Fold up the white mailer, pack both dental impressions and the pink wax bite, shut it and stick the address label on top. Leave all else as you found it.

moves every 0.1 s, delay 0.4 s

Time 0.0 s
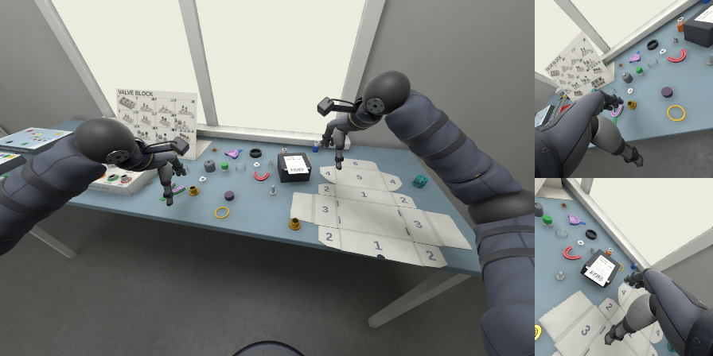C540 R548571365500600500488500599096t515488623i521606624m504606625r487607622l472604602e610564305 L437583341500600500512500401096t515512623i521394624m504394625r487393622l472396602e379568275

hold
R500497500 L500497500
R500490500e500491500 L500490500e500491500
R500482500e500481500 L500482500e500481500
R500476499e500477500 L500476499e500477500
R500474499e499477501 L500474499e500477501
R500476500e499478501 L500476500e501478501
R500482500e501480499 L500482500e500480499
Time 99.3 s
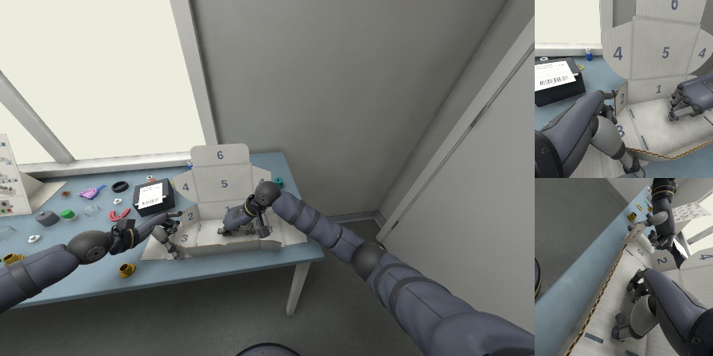C540 R476637337501600508400502491029t516516607i516576606m506543574r490540566l478539560e565610304 L432627333566574509513500401096t514528616i527376615m506457574r490460566l478461560e365573237

Ri498509506 Lt500481507i486527513l501500499
L499501503500500501500t500469509i487537515m500500497r500500498l501499498
L500501503500500502500t500457509i491542512r500500497l501500497
Ri498510506 L500501503500500502500t499469504i500527505m500500497r500500497l501500497
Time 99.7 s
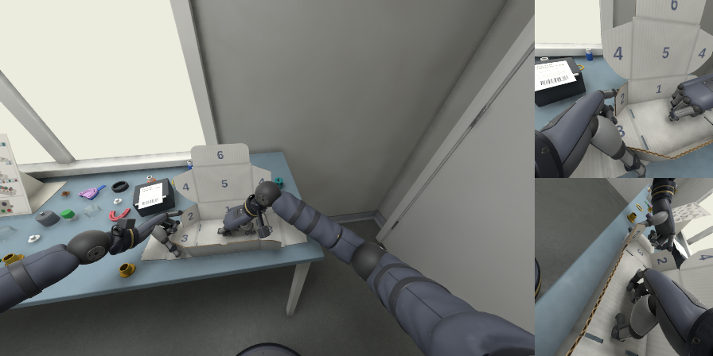C540 R476637338501600508400501491029t516516607i516576607m506543574r490540566l478539560e565610304 L432627333566574509513500401094t516524618i530374613m506457574r490460566l478461560e365573237

L501501503500500502500t498476501i501519502m500500497r500500497l500500497
Ri498511506 Lt501495500i498504500m500500497r500500497
L500502502500500502500t502504500i498496499m500500497r500500497l500499498
L500502502t503505500i499497499m500500497r500499498l500499498
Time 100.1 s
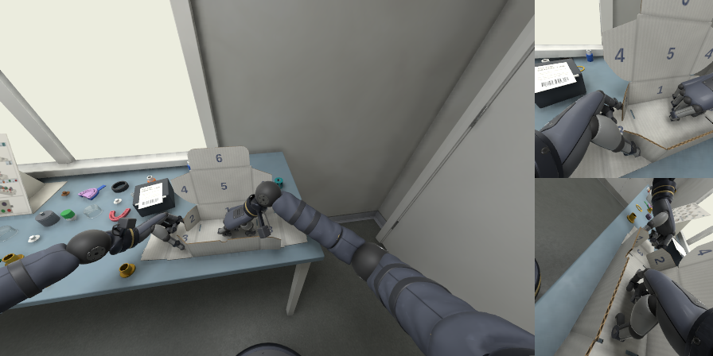C540 R476637338500600508400501490029t516516607i516576607m506543574r490540566l478539560e565610303 L432627333565575509513501401043t514493627i517414628m506456572r490460564l479461557e365573237

L500502502499500502500t502501500i500499500
R501520500i498512506 L500501503t501497500i500500499m500499498r500499499l500499499
L500501503500500502500t501496500i500501500r500499499
L500501503t501495500i500502500
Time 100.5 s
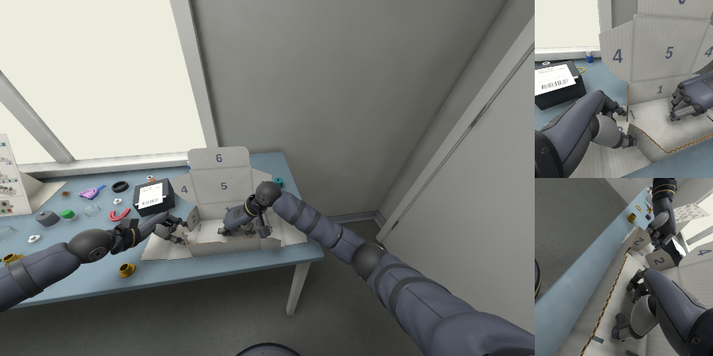C540 R476637338500600508400501490029t516516607i516576607m506543574r490540566l478539560e565610303 L433627333563577510513502401030t514485628i516423629m506456568r490460560l479460554e365573237

L500501502500500502500t501493499i500502499m500500499r500499499l500500499
L500501503t501493499i500503499
Ri498513505 L500501503500500502500t501493499i500504499m500500499r499499499
Lt502493499i501503498m500500499
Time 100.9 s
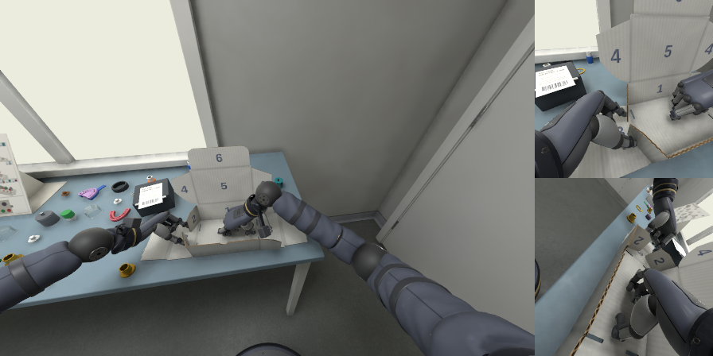C540 R476637337500600508400501490029t516516607i516576607m506543574r490540566l478539560e565610303 L433627333560579510513502401029t514485627i516426629m506455566r490459559l478459553e365573237

L500501502500500502500t502493499i501502498r500499499l500499499
Ri498513505 Lt502493498i501504497m500500499
L500501503500500502500t502490496i501507496r500500499
L501501503500500502500t502489495i501509495m500500499r500500499
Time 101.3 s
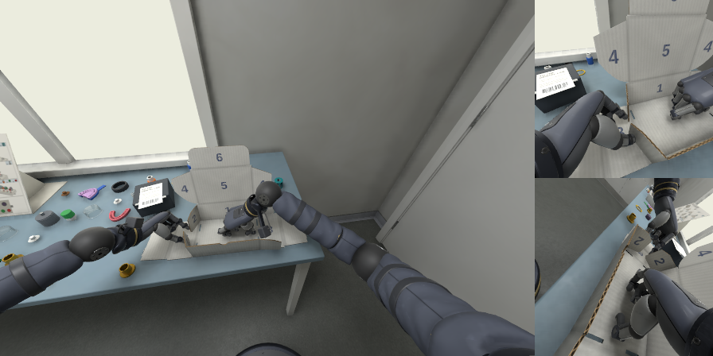C540 R476637337500600508400501490029t516516607i516577607m506543574r490540566l478539560e565610303 L433626333558581510513503401019t514478627i516433629m506455565r490458558l478459552e365574238

L505501503500500504500t501495497i500503497
Ri498514505 L513501504499500508500t500502500i499496500
Rt500499500 L520500505499499512500t500506501i499492502
L526500506499499512500t500507501i499492501
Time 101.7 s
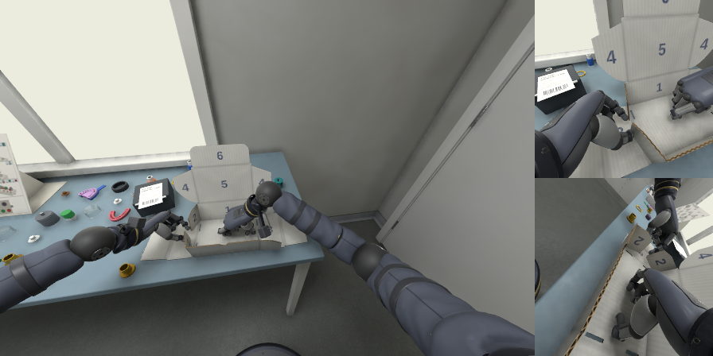C540 R476637337500600508400501490029t516516607i516577607m506543574r490540566l478539560e566610303 L433626333556582510513504401007t516469624i517439625m506455564r490457557l478458551e365574238

L528501506499499509500t500506501i499492502
L528502507499500507500
L525502506500500505500t501503500i500494501
L514502504t501502500m500499499
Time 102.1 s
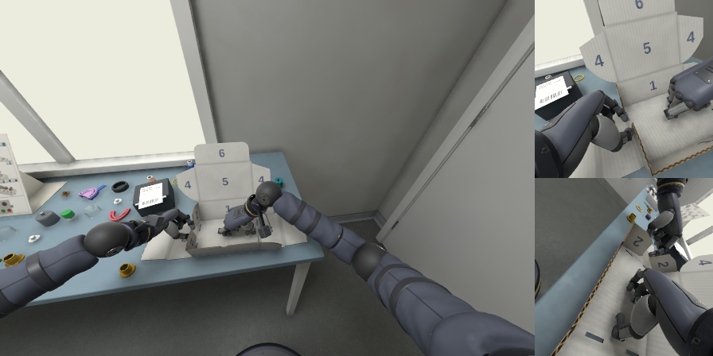C540 R476637338500600508400501490029t516516607i516577607m506543574r490540566l478539560e566610303 L439625334545589510513505401006t515469622i517440623m506455563r490457556l478458551e367578242

L503497503499501500500i500499500
Ri498514505 L497483502499506498500t501502500i500499500
R500519500 L495469502500510498500
R500514500499500498500 L494462502500512498500
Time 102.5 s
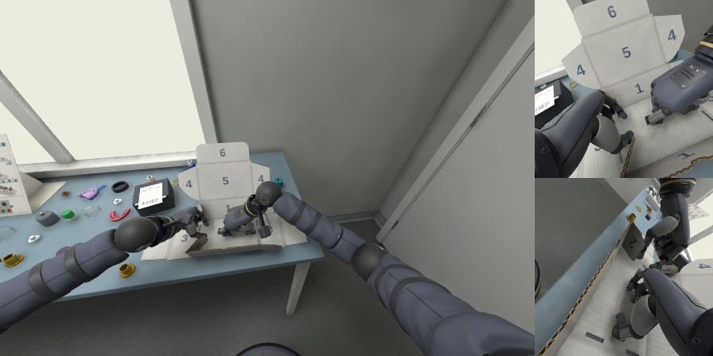C540 R476637337500600508400500490029t516517607i516577607m506543574r490540566l478539560e565610303 L450625335536593510513506401015t515474623i516432624m506455563r490457556l478458551e373588253

R500509500t500498500 L495467503500511498500e491476500
R500505500500500498500 L497481503500506498500t500501501e495486500
R499498500 Lt499520500i498482498m500502512r500503510l501503508
R499486500500500497500t501500500 L499501500t499515500i499485500r500503509
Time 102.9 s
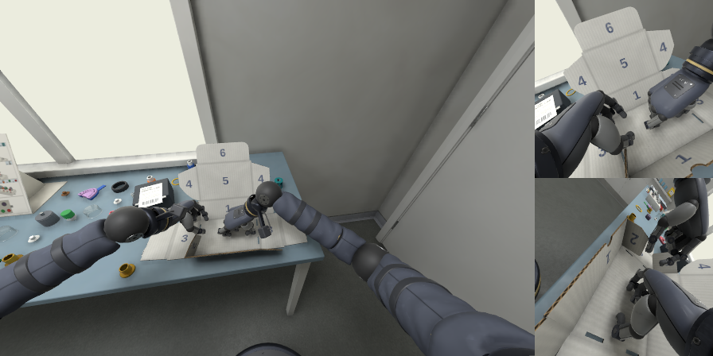C540 R476637337500600508400500490029t516517607i516577607m506543574r490540566l478539560e566610303 L450616335539592507503506400018t516475623i517430624m506455562r490457556l478458551e372584254

R499479500499500497500t500501500i499506502 Lt499505501i499495500m500501507r500501505l501501505
R500483500i501493498 Lt500507500i500494499
Ri502488496 Lt500504498i500496499m500500501r500500501l500500501
Ri502489496 Lt500499500i500501500m500500501r500500501l500500501
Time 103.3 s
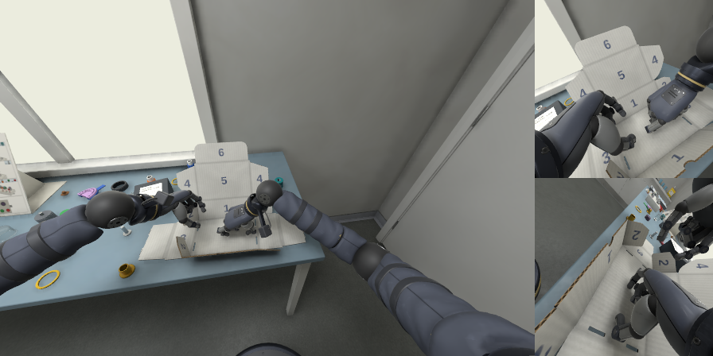C540 R476635336500600508400501490035t516515607i514588611m506543574r490540566l478539560e566610303 L449608334541591504496506400032t516485624i516421624m507457569r490460562l479460555e370578253

Lt500490500i500511499m500500498r500500498l500500498
Lt501488501i501512499
Lt501492500i501507499m500500497r500500497l501500497
L500501500t500498500i500501500m500500497r500500497l501499498
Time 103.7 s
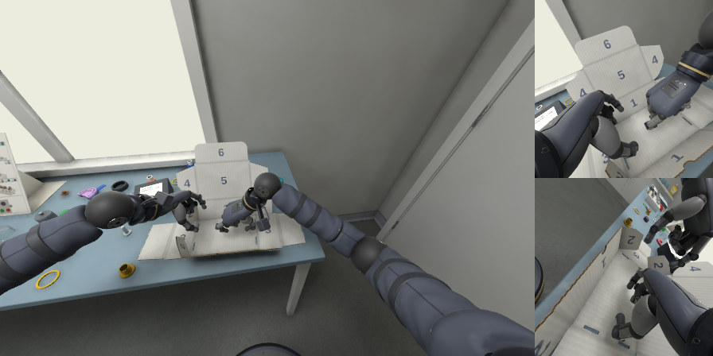C540 R476630336502600507400503490031t516516607i516581609m506543574r490540566l478539560e565607305 L449608334541591504496506400043t515493623i515413623m506457573r490460565l479461559e370578253

R500500500 Lt500501500i500499500m500500497l501499498
Lt500502500i500498500m500500497r500500497l500500498
L500501500m500500497l500500498
Lm500500497r500499497l500500498
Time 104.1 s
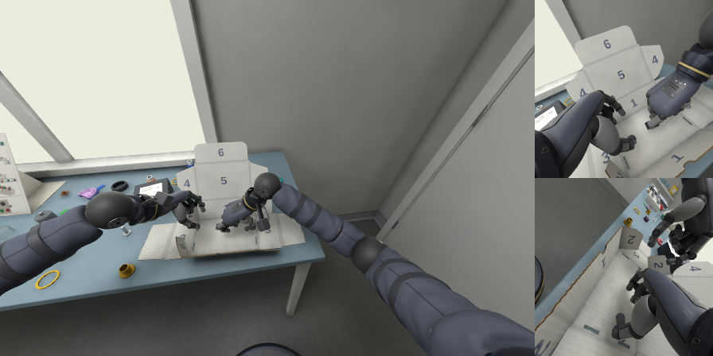C540 R476630336502600507401503490029t516516607i516578607m506543574r490540566l478539560e565607305 L449609334541591504496506400025t516481624i516425622m506457570r490460562l479461556e370578253

Rt500498501i499501502 Lt499513499i499489499m500500499r499500500l500500499
R516497502499504501500t500493509i499509514 L501501500500505502500t500509495i500498486m500500509r500500508l500501507
R537492505497510501500t500487516i499514518 L503503500501512504500t500500487i500501485l500501507
R550489507496514501500t499477514i500519513 L505503500502516505500t501493484i500501492r500500506
R551488507496515502500t499480507i500514504 L505503499502517505500t499497491i500500497
R545490506495515502500t502487500i501511498 L504503499503517506500t499500498i500501499
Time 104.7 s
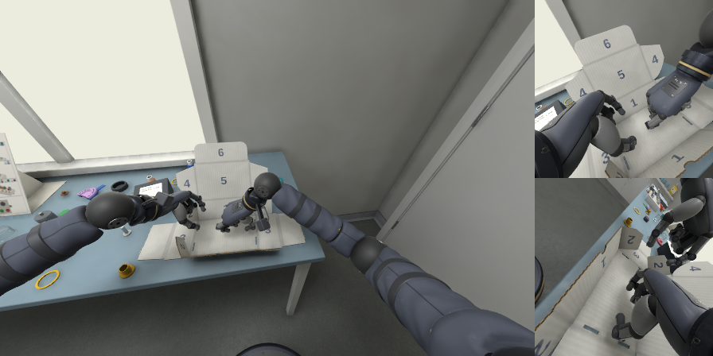C540 R477630336502600507400503491031t516515608i516579609m506543574r490540566l478539560e567607305 L449609334541591503495506400037t515489623i515418622m507457566r490460558l479460553e371578253

R537493506494515502500t500494499 L503503500503517506500t499496501i501506498m500500498r500500498l500500499
R528496504493516503500 L503503500502516505500t500499500i499500500m499500500r499500500l501500500
R522498503492516504500i500501500 L504504500502516505500t501500498i500499500r500500501
R518499503492516504500e511505488 L504503499502517506500t501501497m500500501r500500501l500500501
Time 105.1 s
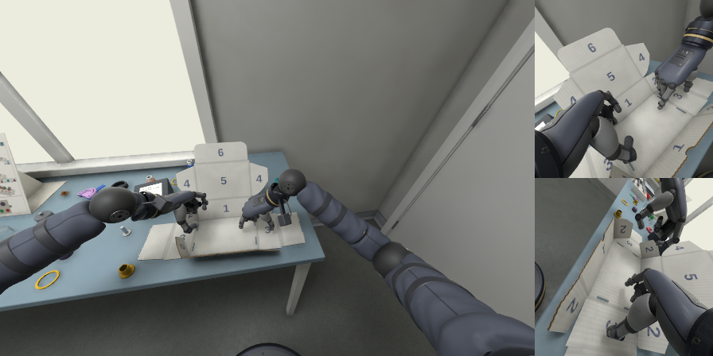C540 R496625339500600501401500511066t515491624i515601625m506543574r490540566l478539560e583607300 L450611334534594497472507404032t516485609i516421609m506457574r490460566l479461560e371578255

R516499503492517503500e509505488 L503503499502517506500i500499499
R516499502492517503500 L504504499502517505500
R516499503492516504500 L504504500503517505500
R515500503492516505500 L504503500503517506500
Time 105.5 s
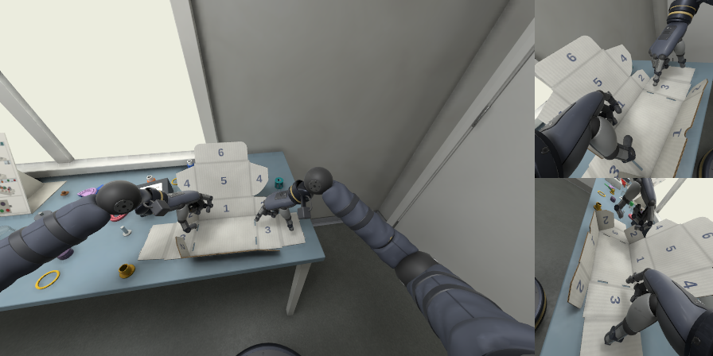C540 R507623340496600492405498531072t515487623i515606624m506543574r490540566l478539560e590608296 L452612334526596494452507413029t515484609i516423608m506457574r490460566l479461559e372578258

R514501504492516505500 L504503499502516506500
R512503506492516505500 L504504499502516506500
R508504509493516507500 L503506500503517505500
R504506511493515508500 L503510500503517505500
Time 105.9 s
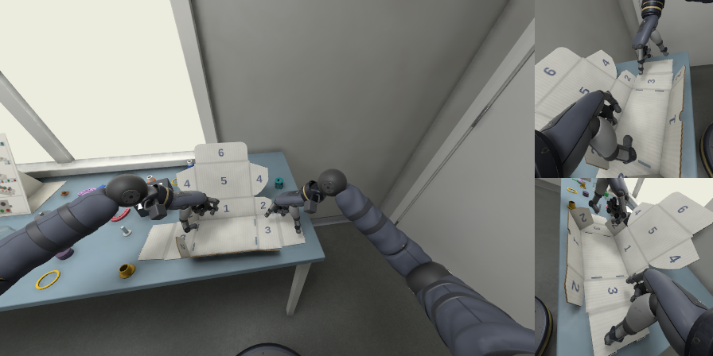C540 R514623342486597482417498556072t515487623i515606624m506543574r490540566l478539560e596610289 L453614334515599492429505430030t516484607i516422607m506457574r490460566l478461560e375579264

R501508513493514509500 L503514500504516504500
R500508514493514510500 L504519499505516504500
R500507514493515510500 L503523499506516503500
R499506515493515510500 L503526500507516503500
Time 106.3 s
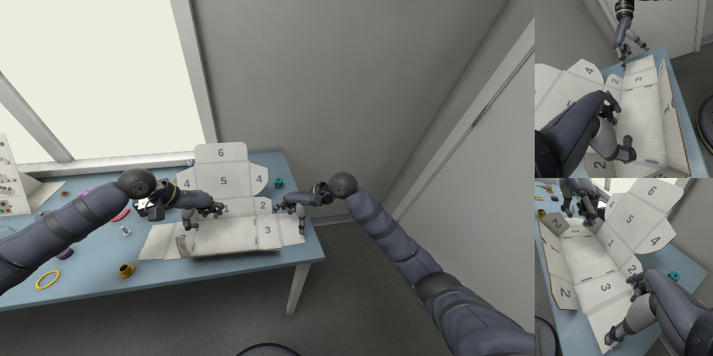C540 R518624344474594476431499572072t515487623i515606624m506543574r490540566l478539560e598612286 L454615334506600493415501447030t516484607i516422607m506457574r490460566l478461560e378580268

R498506516494514510500 L503527500507516502500
R499505511496510507500 L502520500505512502500
hold
hold
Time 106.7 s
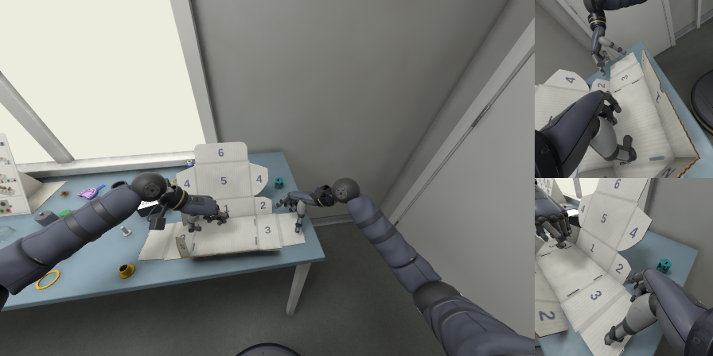C540 R517627350454585474450499587072t515487623i515606624m506543574r490540566l478539560e595616281 L455624334498600500404498471030t516484607i516422607m506457574r490460566l478461560e381584270

R499500499500500500500 L500500499
hold
hold
hold
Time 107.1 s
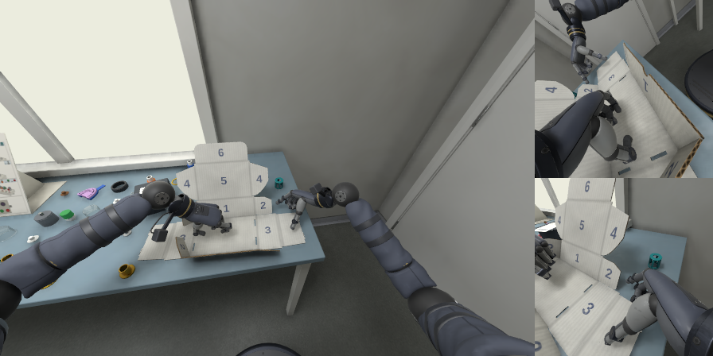C540 R517628354444579476461500592072t515487623i515606624m506543574r490540566l478539560e594618280 L456631334496600507401497485030t516484607i516422607m506457574r490460566l478461560e382586271

L500499500
hold
hold
hold
Rt500496498i507507497
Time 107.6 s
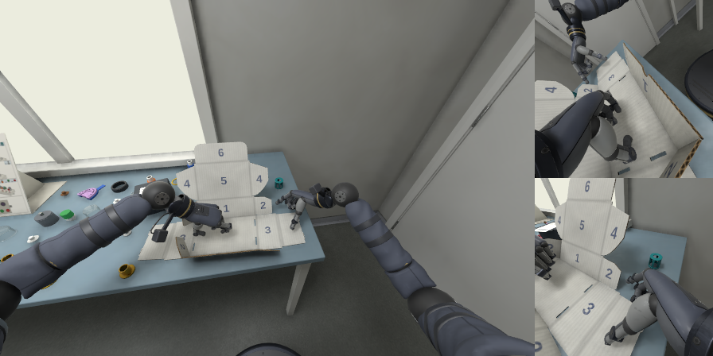C540 R516628354444579476461500592072t515487623i515606624m506543574r490540566l478539560e593618280 L456631334496600507401497484030t516484607i516422607m506457574r490460566l478461560e382586271

Rt499486494i507506498
Rt498483492i506508497
Rt498486493i502511494
hold
hold
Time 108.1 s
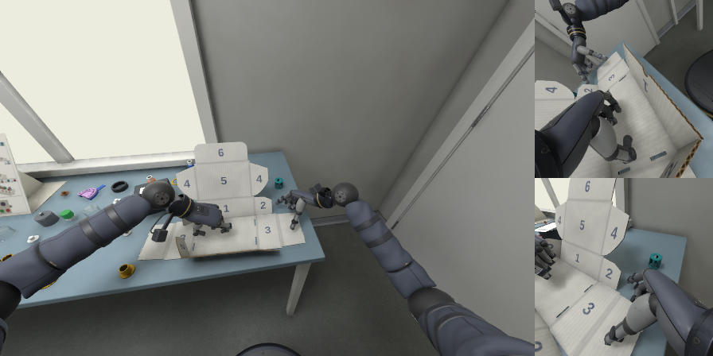C540 R516628354444579476461500592073t515487623i517607623m506543574r490540566l478539560e593618280 L456631334496600507401497484030t516484607i516422607m506457574r490460566l478461560e382586271

Ri501505497
hold
Ri501505497
Ri500505497
Ri500505497
hold
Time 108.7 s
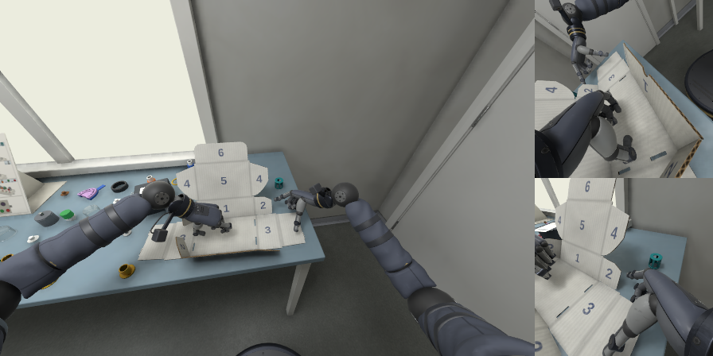C540 R516628354444579476461500592093t513472616i523618618m506543574r490540566l478539560e594618280 L456631334496600507401497484030t516484607i516422607m506457574r490460566l478461560e382586271

Ri500501499 L500502500
R501499500 L501512501e501501501
R499500500499500501500 L502523501
R489501499497500506500t500497498 L502526500
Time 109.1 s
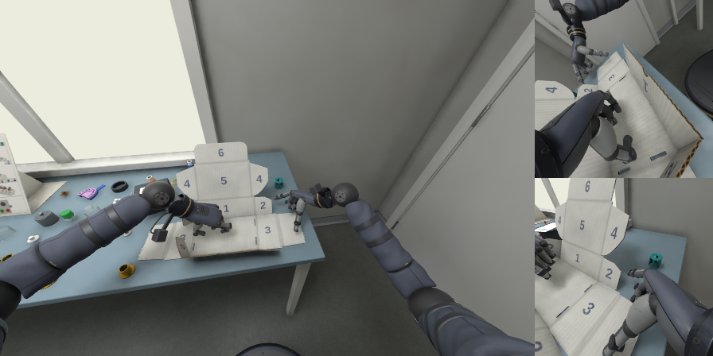C540 R516628354444579476461500592096t513472616i523624615m506543574r490540566l478539560e594618280 L456631334496600507401497484030t516484607i516422607m506457574r490460566l478461560e382586271

R478503495496500511500 L501523500
R478504486496500511500 L499519499
R484505480496500508500 Li500499502
R493504472497500505500i500498502 L500519499498500500500i500500503
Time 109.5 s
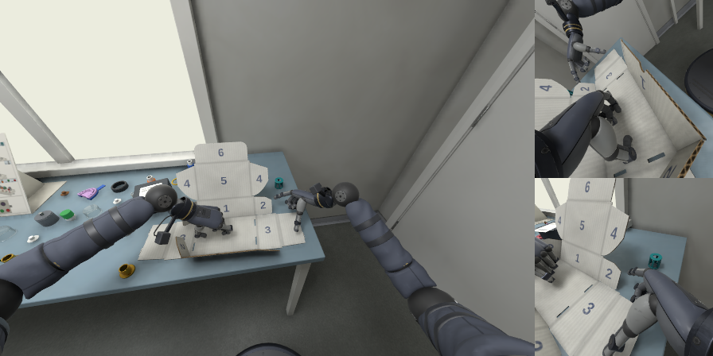C540 R516628354443579475461501592096t513472616i523624615m506543574r490540566l478539560e593618280 L456636334496600507401497484030t516484607i516422607m506457574r490460566l478461560e383587271

R498502466499500502500i500495504
R499501467500502500500 Li499499504
R498501474500505500500i501496503
R494501484499509500500i502501500e496509476
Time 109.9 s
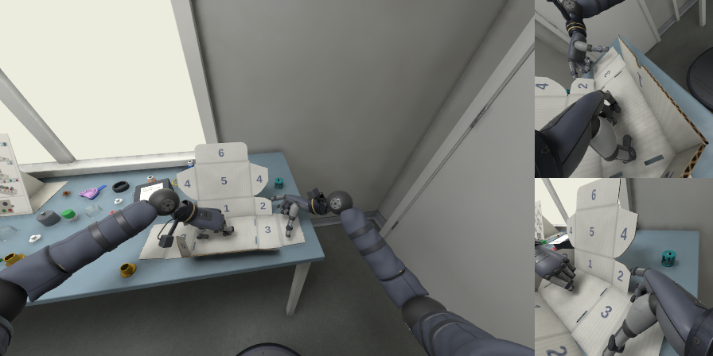C540 R508629349433569471461500592096t513469614i523625614m506543574r490540566l478539560e590623277 L456637336496600508401497484029t516484607i516422605m506457574r490460566l478461560e383588272

R491501494499513500500i503505497 Li499498504
R488501500500515500500i502505497 Lt500499500
R488501504500515499500i501505497 Li499497504
R487498519500510494500i500505497 Li499497505
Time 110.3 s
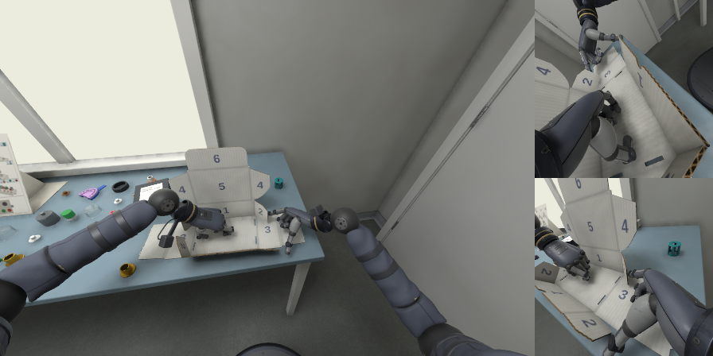C540 R507629334430567475466500594096t513469614i523620617m506543574r490540566l478539560e593626262 L457637336496600508401498483030t516484607i516423606m506457574r490460566l478461560e383588272

R484497532501504490500i499505496 Li499496505
R485498527501501492500t509503503i498504497
R488502512500501496500t514504504i498497501 L497519498i498493505
R493503504t513504503i499490506 Lt501500500i498492505
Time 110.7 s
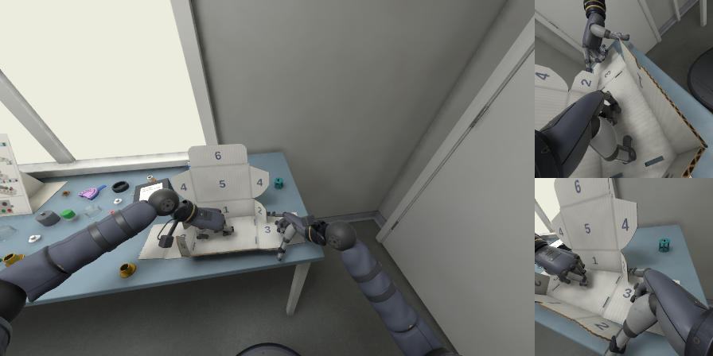C540 R504629334427568488484500599096t509468613i525626614m506543574r490540566l478539560e587630257 L456637336496600509401498483029t516484607i516424606m506457574r490460566l478461560e382588272

R499501503t507502502i500490507 L498519499i498492506
Rt503500501i502495504 Li498492506
Rt499499500i503495503 Li498491506
Rt496499499i504498501 Lt502502501i498490506
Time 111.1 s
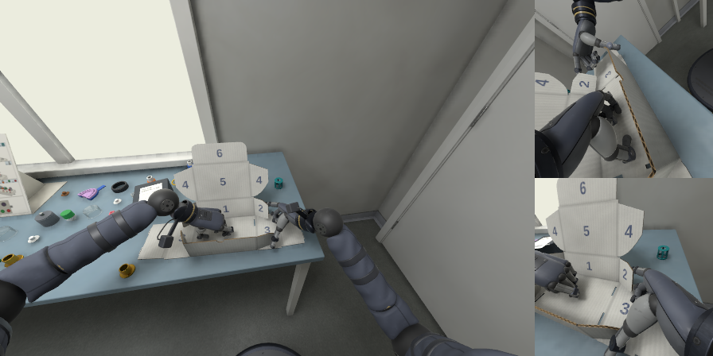C540 R500627342434574491486500599096t514470614i522630611m506543574r490540566l478539560e581630267 L457637336497600508401499483027t515483607i516425606m506457574r490460566l478461560e383588271

Rt496498499i503505497
Li498489506
Li498488506
Lt502503501
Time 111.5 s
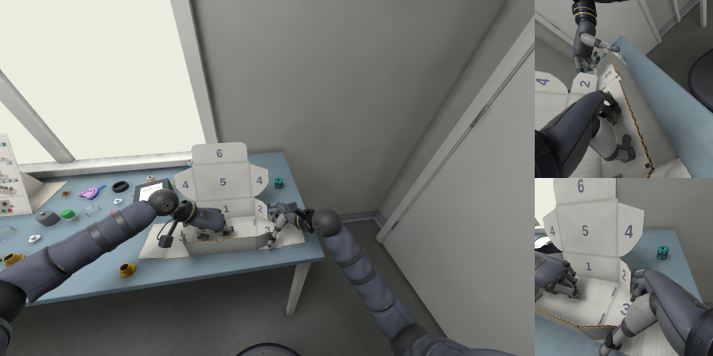C540 R500627342434575492487500599093t519472616i524618619m506543574r490540566l478539560e581630267 L457637336498600509401499484027t515483606i516425606m506457574r490460566l478461560e383588271

hold
Rt499519507i490475511m500500499 Li498487506
R499502503500500499500t499532509i490464513m500500497r500500498l501500498
R499502502500500498500t500543509i494459511r500500497
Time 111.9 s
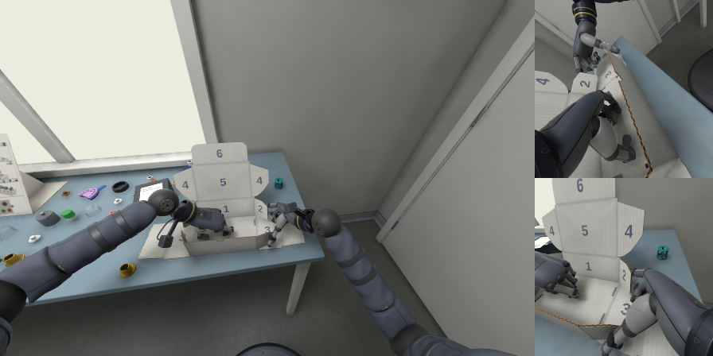C540 R500627342434575492487500599093t516476618i526624615m506543574r490540566l478539560e580630267 L457637336498600509401499484027t515483607i516425606m506457574r490460566l478461560e383588271

R498501502500500498500t500535503i500470504m500500497l501500497 Lt502504501i497486506
R498500503501500498500t501528500i500472500m500500497r500500497
Rt501511499i499488499m500500497r500500497l500500498 Li497485506
R498501502500500498500t501497499i499501499m500500497r500500497l500500498 Lt503505501
